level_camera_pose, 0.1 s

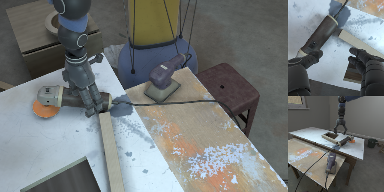R -198 772 624, -5 100 -2, 63 1 -78, 79, tips 0 -51 176, 15 50 178, -15 50 179. Camera 997, 0 77 64, 100 0 0
R451693406495600498563501422079t500500500i500500500m500500500

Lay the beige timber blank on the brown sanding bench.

R454694401497600497575500433079
